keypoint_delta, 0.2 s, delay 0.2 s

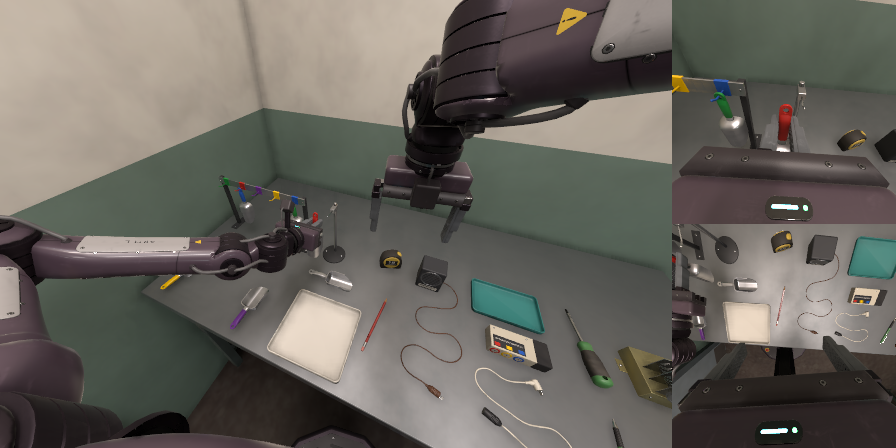R 127 266 284, 0 100 0, 97 0 -23, 110. L -59 433 487, 37 36 86, 92 0 -39, 14. Base. Camera 637, 0 67 74, 100 0 0

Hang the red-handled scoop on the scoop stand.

R500500500 L531508504488501504513501493 B500500500
